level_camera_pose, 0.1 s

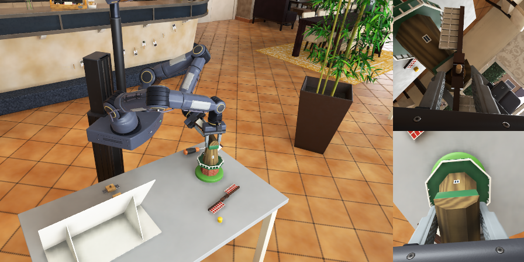R 125 820 1220, 0 100 0, -97 0 -26, 51. L 94 786 1282, 65 47 -60, 68 -71 19, 38. Base. Camera 1018, 3 52 85, 100 -5 0
R531705555500600500403500474051 L523697570565547440568429519038 B500500500

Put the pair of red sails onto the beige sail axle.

R531705555500600500404500474041 L523696571
